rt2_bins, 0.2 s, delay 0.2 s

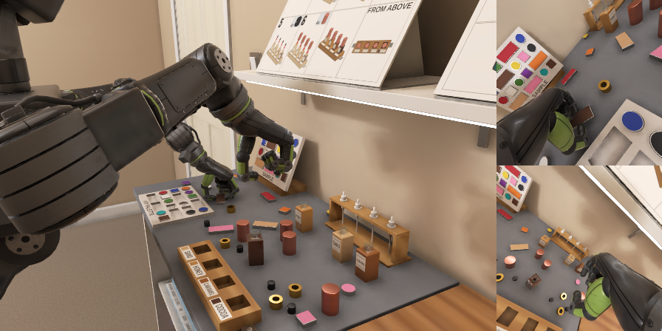R 411 -309 212, 0 1 -100, 100 2 0, 18, tips 17 24 106, 17 70 108, 6 43 74, -10 40 66, -21 39 60. L 472 116 -2, 0 0 -100, -94 34 0, 12, tips 18 -27 106, 18 -64 107, 6 -44 72, -10 -40 64, -21 -39 58. Base. Camera 126 -876 448, 38 87 -31, 91 -42 -4

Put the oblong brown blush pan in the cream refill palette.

0 128 128 128 128 128 128 208 128 128 128 128 128 128 128 128 128 128 128 128 128 128 128 128 128 138 128 128 128 255 129 127 128 128 129 128 128 128 127 128 128 127 128 128 127 128 128 128
